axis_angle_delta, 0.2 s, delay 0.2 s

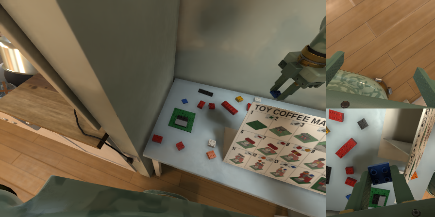R 510 -336 1035, -1 -1 -100, -97 -25 1, 31. L -59 315 513, -20 30 -93, 84 55 0, 110. Base. Camera 140 12 1361, 58 10 -81, 16 -99 0

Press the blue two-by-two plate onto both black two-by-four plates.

right position: 3.3 9.5 -5.4; rotation: 0.00 0.00 1.00 20.6; gripper: 2.3
left position: 0.0 0.0 0.0
base: 0.0 0.0 0.0
